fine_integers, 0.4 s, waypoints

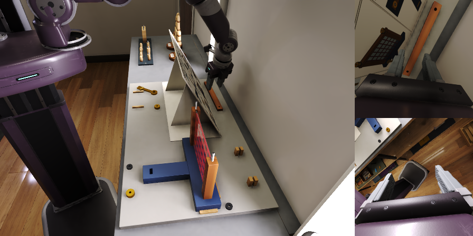R 319 -144 320, 16 41 -90, 67 -72 -21, 94. L 127 701 102, -27 8 -96, 14 99 4, 42. Base. Camera 749 143 602, -66 39 -64, 51 86 1
31912,-14449,31963,-26021,-9626,-4198,9400,12729,70072,10188,-1915,-28569,-867,4231,0,0,0

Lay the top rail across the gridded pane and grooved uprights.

31975,-14437,31938,-26018,-9624,-4205,9400,10095,72613,8387,-5113,-27113,-986,4231,3,14,-9
